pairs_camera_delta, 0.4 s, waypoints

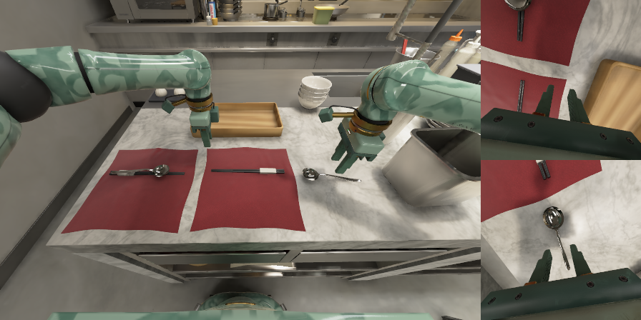R 269 8 451, -1 66 75, 14 -75 65, 36. L -107 -67 538, 0 66 75, -1 -75 66, 28. Base. Head 0 49. Camera 416, 0 -66 -75

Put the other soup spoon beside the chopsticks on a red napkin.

R: position x=+11 y=+1 z=-1 rotation rx=+0.1 ry=+0.2 rz=+0.2 | L: position x=+10 y=-4 z=+4 rotation rx=+0.5 ry=+0.1 rz=-0.1 | base forward=+0 left=+0 turn_left=+0.0
